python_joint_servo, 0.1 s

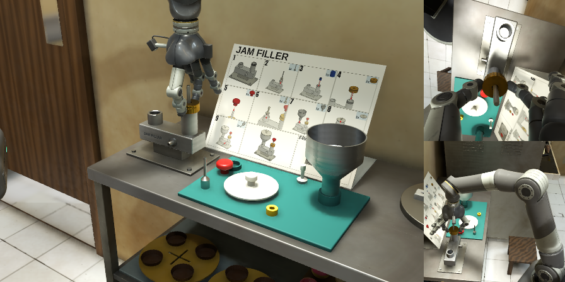R joints 2 21 9 98 -22 72 -56, 598 62 167, 1 3 -100, 72 69 3, 46, tips 0 -35 175, 30 114 166, 0 35 178, -30 111 168. Torso joints 660. Base. Camera 260 -991 562, 32 85 -41, 93 -36 -1
arm.servo_j([0.027, 0.362, 0.156, 1.703, -0.380, 1.256, -0.976])
arm.gripper.move(0.046)
arm.move_thumb(0.000, -0.035, 0.175)
arm.move_index(0.030, 0.114, 0.166)
arm.move_middle(0.000, 0.035, 0.178)
arm.move_ring(-0.030, 0.111, 0.168)
torso.move(0.660)
base.move(0.000, 0.000, 0.000)

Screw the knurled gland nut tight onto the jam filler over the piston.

arm.servo_j([-0.035, 0.352, 0.081, 1.713, -0.362, 1.241, -0.576])
arm.gripper.move(0.031)
arm.move_thumb(0.000, -0.020, 0.171)
arm.move_index(0.030, 0.106, 0.171)
arm.move_middle(0.000, 0.011, 0.170)
arm.move_ring(-0.030, 0.110, 0.170)
